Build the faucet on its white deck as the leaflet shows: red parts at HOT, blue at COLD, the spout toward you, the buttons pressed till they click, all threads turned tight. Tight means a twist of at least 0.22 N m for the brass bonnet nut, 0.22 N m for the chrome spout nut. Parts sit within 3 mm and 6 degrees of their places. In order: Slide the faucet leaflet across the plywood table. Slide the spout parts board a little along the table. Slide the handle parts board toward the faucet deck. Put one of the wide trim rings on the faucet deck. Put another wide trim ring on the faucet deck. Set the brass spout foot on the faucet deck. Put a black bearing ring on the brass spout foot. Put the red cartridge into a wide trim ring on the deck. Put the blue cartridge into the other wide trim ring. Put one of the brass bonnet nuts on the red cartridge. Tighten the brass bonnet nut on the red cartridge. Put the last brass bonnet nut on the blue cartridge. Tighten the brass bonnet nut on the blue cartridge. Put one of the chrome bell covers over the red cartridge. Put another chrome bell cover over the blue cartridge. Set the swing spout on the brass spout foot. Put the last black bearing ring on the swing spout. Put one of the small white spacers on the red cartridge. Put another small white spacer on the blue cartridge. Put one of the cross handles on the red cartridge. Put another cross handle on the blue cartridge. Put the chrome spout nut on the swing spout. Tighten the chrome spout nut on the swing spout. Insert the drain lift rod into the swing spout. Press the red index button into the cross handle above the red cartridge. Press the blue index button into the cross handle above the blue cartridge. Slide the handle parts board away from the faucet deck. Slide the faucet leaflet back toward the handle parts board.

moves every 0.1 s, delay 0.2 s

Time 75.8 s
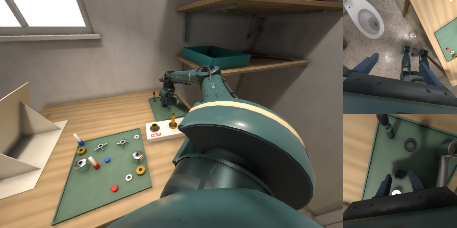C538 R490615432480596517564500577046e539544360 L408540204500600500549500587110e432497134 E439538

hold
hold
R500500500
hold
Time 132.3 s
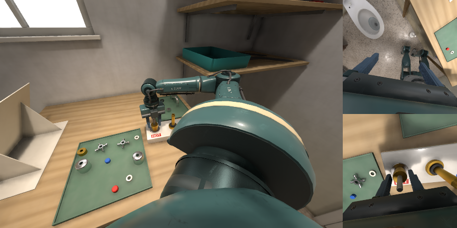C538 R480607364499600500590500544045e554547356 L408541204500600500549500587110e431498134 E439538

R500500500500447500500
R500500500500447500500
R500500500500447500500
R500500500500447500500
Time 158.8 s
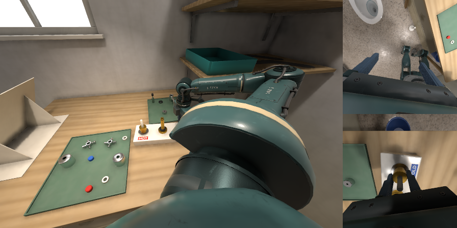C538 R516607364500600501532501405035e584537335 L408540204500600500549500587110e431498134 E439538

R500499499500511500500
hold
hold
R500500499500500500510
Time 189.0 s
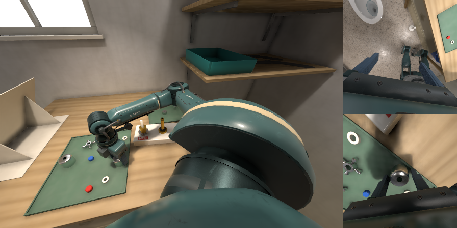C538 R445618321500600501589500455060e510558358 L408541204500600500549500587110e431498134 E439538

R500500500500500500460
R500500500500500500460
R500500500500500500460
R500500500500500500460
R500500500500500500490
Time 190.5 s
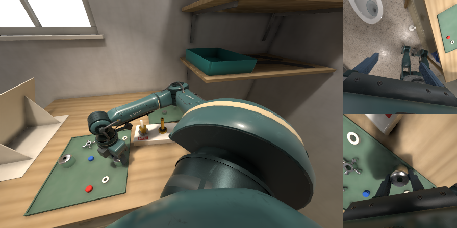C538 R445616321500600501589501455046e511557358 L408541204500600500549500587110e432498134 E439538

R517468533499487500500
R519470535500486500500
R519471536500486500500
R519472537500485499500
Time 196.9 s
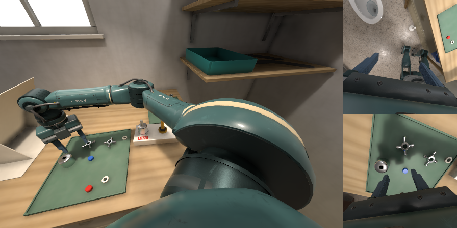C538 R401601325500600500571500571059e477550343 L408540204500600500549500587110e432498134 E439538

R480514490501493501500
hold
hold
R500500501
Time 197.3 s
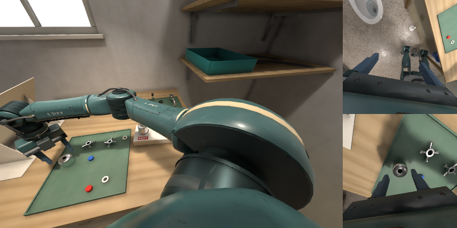C538 R389607319500600501560500580059e464552330 L408540204500600500549500587110e432498134 E439538

hold
hold
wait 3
R500512501
R501523502
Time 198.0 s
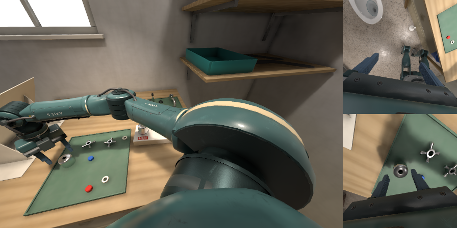C538 R389607319499600501560500580059e464552330 L408540204500600500549500587110e432498134 E439538

R501525501
R500518500
R500510500
hold
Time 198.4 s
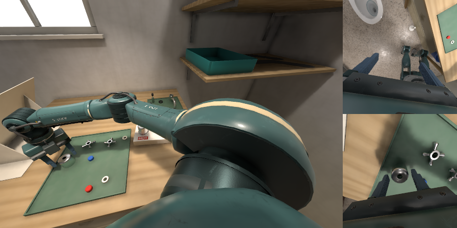C538 R390614319499600501560500580059e464555329 L408540204500600500549500587110e432498134 E439538

hold
hold
R500500500499500499460
R499500500499500499460
R499500499500500500460
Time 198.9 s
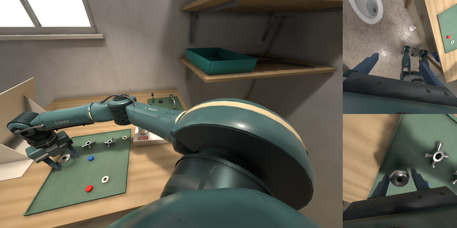C538 R390617319499600501560500580059e464557329 L408540204500600500549500587110e432498134 E439538

R500500500500500500460
R501500500500500500490
R500500500500501500490
R500500500500501500490
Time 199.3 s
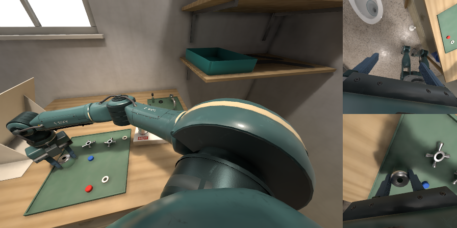C538 R389617319500600500560500580045e464557328 L408540204500600500549500587110e432498134 E439538

hold
hold
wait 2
R507487503
R517475506
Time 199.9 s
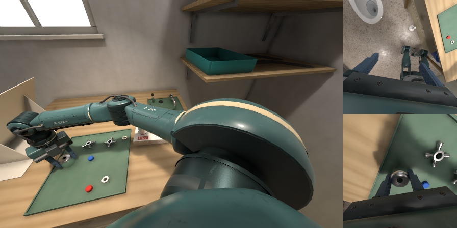C538 R389617319500600500561500579045e464557328 L408540204500600500549500587110e432498134 E439538

R530473511
R541479514
R546483517
R548485517
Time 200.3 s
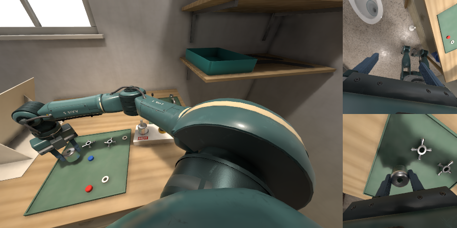C538 R399608323499600501561500579045e471554337 L408540204500600500549500587110e432498134 E439538

R549487517
R549487517
R548487517
R548487517
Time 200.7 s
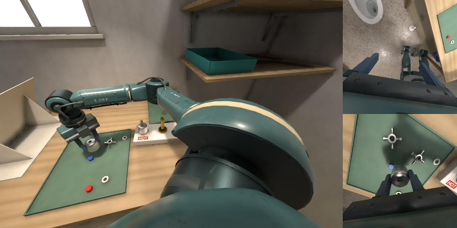C538 R420602330499600500561500579045e489551351 L408540204500600500549500587110e432498134 E439538

R549487517
R548486517
R548486517
R548487517
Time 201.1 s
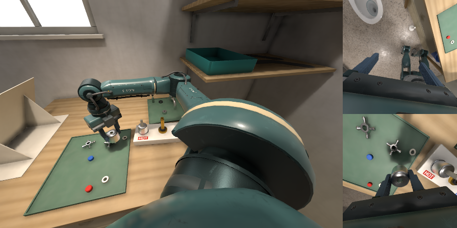C538 R441596337499600500561500579045e510549359 L408540204500600500549500587110e432498134 E439538

R548487517
R548487517
R548487517
R548487517
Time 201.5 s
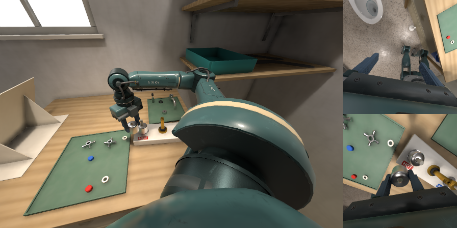C538 R462591345499600500561500579045e532546361 L408540204500600500549500587110e432498134 E439538

R548489517
R549491517
R549492518
R549494518
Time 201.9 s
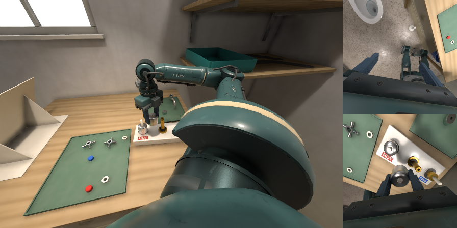C538 R483586352499600500561500579045e555543355 L408540204500600500549500587110e432498134 E439538

R549496517
R548498516e537498470
R541504514
R531509511
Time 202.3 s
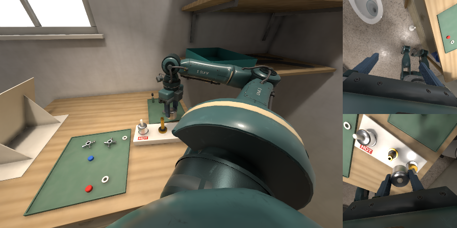C538 R505583360499600500561500579045e575540343 L408540204500600500549500587110e431498134 E439538

R517507507500500499500
hold
hold
hold
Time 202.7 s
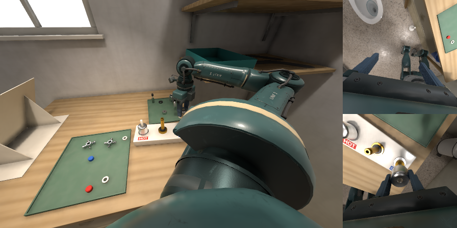C538 R516586364500600500561500579045e585540334 L408541204500600500549500587110e431498134 E439538

hold
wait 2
R500511499
R500522499
R500525500
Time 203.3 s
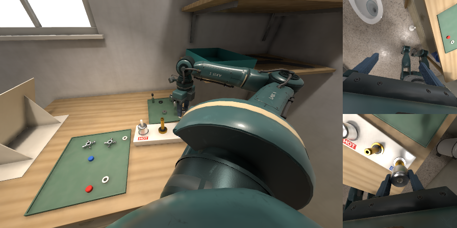C538 R516587364500600500561500579045e584540334 L408541204500600500549500587110e431498134 E439538

R500523500
R500518500
R500511500
R500505500
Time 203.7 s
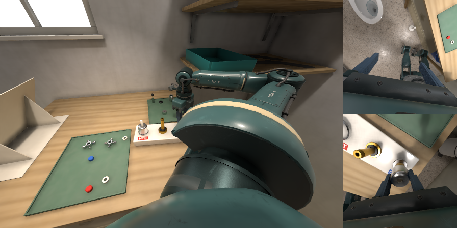C538 R516598364500600500561500579045e585539334 L408541204500600500549500587110e431498134 E439538

hold
hold
hold
R500510500e501502500
R500520500e500502501
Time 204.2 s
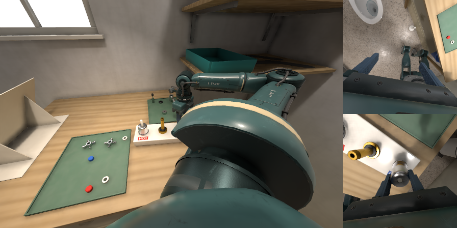C538 R516600364500600500561500579045e585539334 L408541204500600500549500587110e431498134 E439538

R499521500e499502502
R500516500
R500508500
R500502500
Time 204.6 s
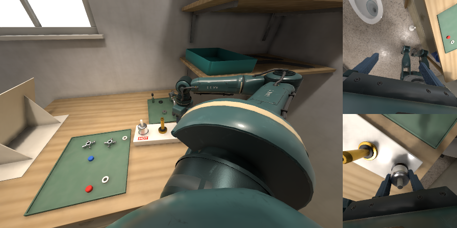C538 R516606364500600500561500579045e584539335 L408540204500600500549500587110e431498134 E439538

hold
hold
R500500500500500500510
R500498500
R500485500
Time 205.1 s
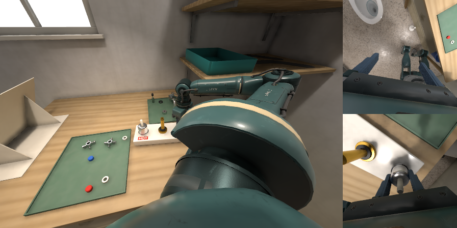C538 R516608364500600500561500579045e584539335 L408540204500600500549500587110e431498134 E439538

R498473503501501501500
R487473515502505502500
R476479528503509504493
R469489538504513505500
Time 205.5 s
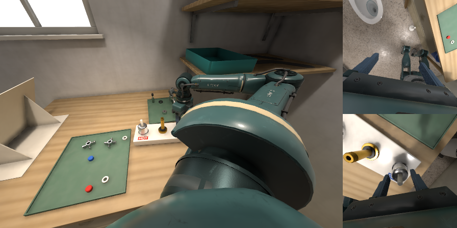C538 R515600365499600501562500578055e584539335 L408540204500600500549500587110e431498134 E439538

R469498543505515505500
R472502546506515505500
R476503548507515505500
R480504549508516505500
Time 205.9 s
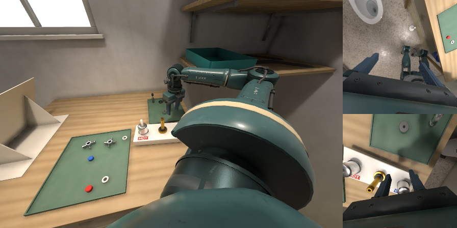C538 R502596382493599508576500565048e575541344 L408540204500600500549500587110e432498134 E439538

R484504550508516504500
R489503551508516504500
R493503552508516503500
R498503552508516503500
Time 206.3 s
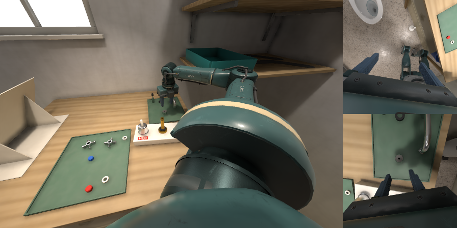C538 R494597403490597520589500545048e564543351 L408540204500600500549500587110e432498134 E439538

R502504553509516502500e478502510
R507503554509516502500e477501510
R511503554509515502500e476502509
R515504553509515501500e473504508
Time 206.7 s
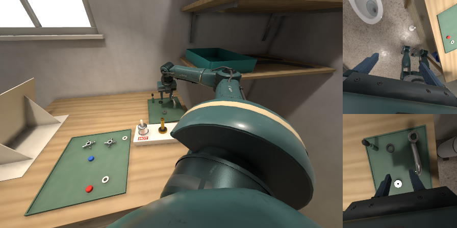C538 R493599426492594533598500522048e554545356 L408541204500600500549500587110e431498134 E439538

R517505550508515500500
R517510541507512499500
R514513530506508499500
R509509516
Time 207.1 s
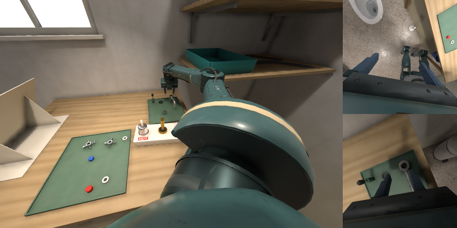C538 R499601447499590543600501500048e541546359 L408541204500600500549500587110e431498134 E439538

R504503506
R501501501501501500500
hold
R501500500
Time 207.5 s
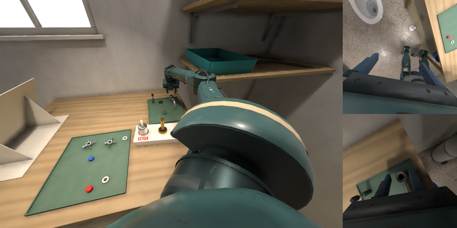C538 R502604453502588547600500495048e535549360 L408541204500600500549500587110e431498134 E439538

hold
hold
hold
R500512500500499500500
R500523501
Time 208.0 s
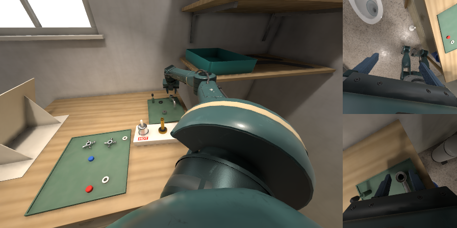C538 R503604453502588547600500494048e535549360 L408541204500600500549500587110e431498134 E439538

R500523501
R499516500
R500508500
hold
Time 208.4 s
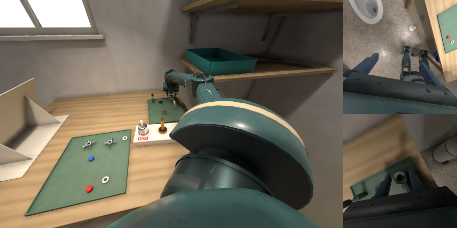C538 R502612453502588547600500495048e533551360 L408541204500600500549500587110e431498134 E439538

hold
hold
R500500500500500500460
R500500500500500500460
R500500500500500500460
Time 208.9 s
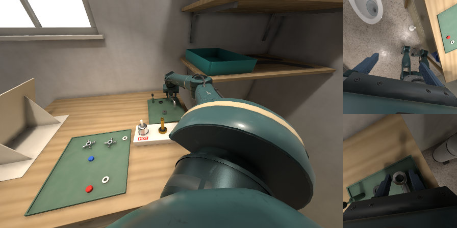C538 R502614454502588547600500495048e532552360 L408541204500600500549500587110e431498134 E439538

R500500500500500500463
hold
hold
hold
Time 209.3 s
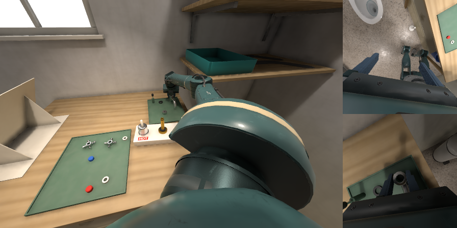C538 R502614454502588547600501495032e532552360 L408541204500600500549500587110e431498134 E439538

hold
R501490500
R501481500
R500474500
R500474499
R499473499
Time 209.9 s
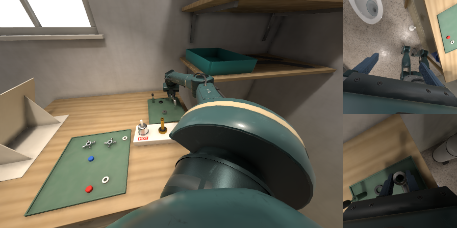C538 R503610453502588547600500495032e534551360 L408541204500600500549500587110e431498134 E439538

R498474496
R490475484499500500500
R481476471499501500500
R476481461
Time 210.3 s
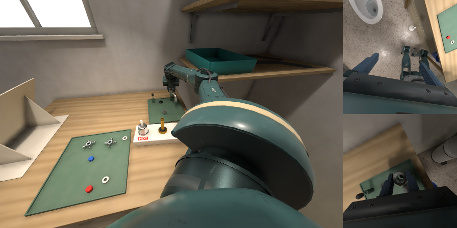C538 R502599453502588548600500495032e537547360 L408541204500600500549500587110e431498134 E439538

R476487456499501500500
R478490453498502500500
R480491451
R483491450498501500500
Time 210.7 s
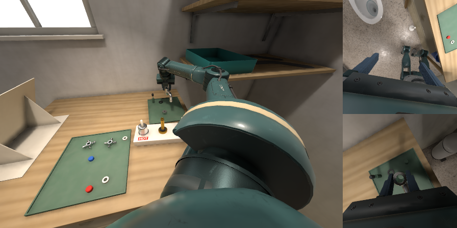C538 R493591437502588547600500494032e545545359 L408541204500600500549500587110e431498134 E439538

R486491449498501500500
R489491448498502500500
R493491448
R497491448498501500500
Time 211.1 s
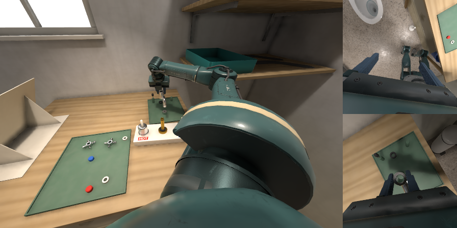C538 R486587416503589546600501492032e551544357 L408541204500600500549500587110e431498134 E439538

R500491447498502500500
R503492447
R506492447498501500500
R510492448498502500500
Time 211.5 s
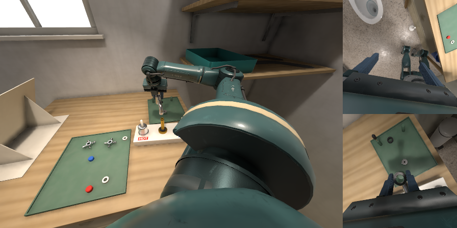C538 R484583394504589545599501489032e555543355 L408541204500600500549500587110e431498134 E439538

R512494450
R512500457
R511506467498501499500
R506506482
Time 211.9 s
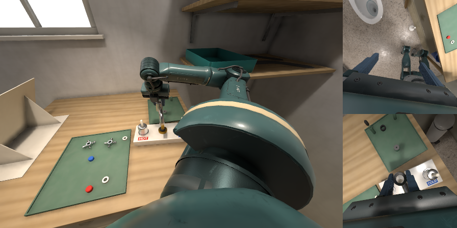C538 R488580372505589544599501487032e559542354 L408541204500600500549500587110e431498134 E439538

R502502493
R500500498499500500500
hold
hold
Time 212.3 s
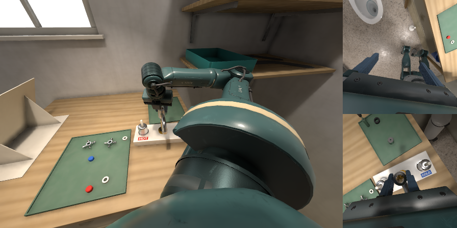C538 R491581363506590543599500487032e561542353 L408541204500600500549500587110e431498134 E439538

hold
hold
R500504501498501500500
R500508501496502500500
R500509500
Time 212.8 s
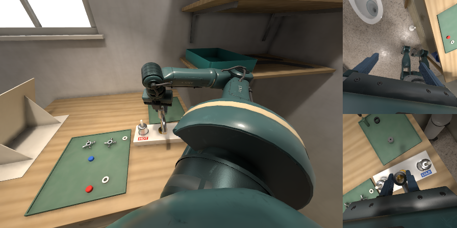C538 R491582363505590543599501487032e561542353 L408541204500600500549500587110e431498134 E439538

R500507499
hold
R500504499499500500500
hold
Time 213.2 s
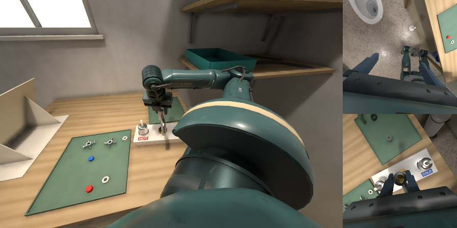C538 R491584363506591541599500485032e561543353 L408541204500600500549500587110e431498134 E439538

hold
R501502499
R501501499
R500501499
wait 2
R500499499
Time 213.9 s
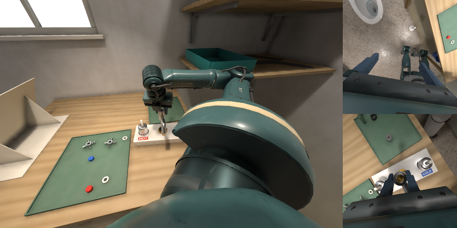C538 R491585363506591540599500485032e561543353 L408541204500600500549500587110e431498134 E439538

R500499498
R501499498
R502499500
R502499501
